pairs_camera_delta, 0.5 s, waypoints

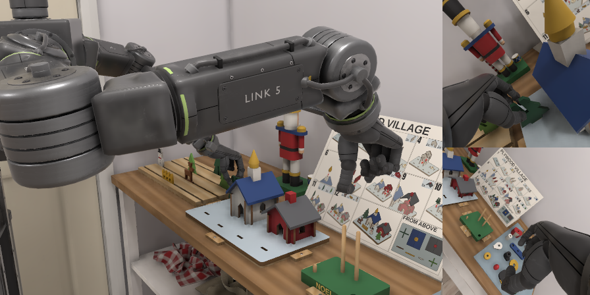R 185 55 642, 3 96 27, 69 -21 69, 24, tips 13 14 91, 14 65 91, 5 36 62, -9 34 55, -18 33 50. L 34 92 1309, 17 96 23, -81 27 -52, 10, tips 12 -29 105, 19 -51 105, 2 -52 105, -9 -36 47, -18 -35 43. Base. Camera 1280, -4 -96 -27

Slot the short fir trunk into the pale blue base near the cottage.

R: position x=+0 y=+0 z=+0 rotation rx=+0.5 ry=+0.0 rz=+0.6 grip=+1 thumb thumb_x=+0 thumb_y=+0 thumb_z=+0 index index_x=+0 index_y=+0 index_z=+0 middle middle_x=+0 middle_y=+0 middle_z=+0 ring ring_x=+0 ring_y=+1 ring_z=-1 little little_x=+0 little_y=+0 little_z=+0 | L: position x=-1 y=-37 z=-11 rotation rx=+0.6 ry=+0.3 rz=+0.4 grip=+11 thumb thumb_x=+1 thumb_y=+6 thumb_z=+0 index index_x=+1 index_y=-4 index_z=+0 middle middle_x=+3 middle_y=-3 middle_z=+1 ring ring_x=+0 ring_y=+2 ring_z=+7 little little_x=+1 little_y=+2 little_z=+5 | base forward=+0 left=+0 turn_left=+0.0
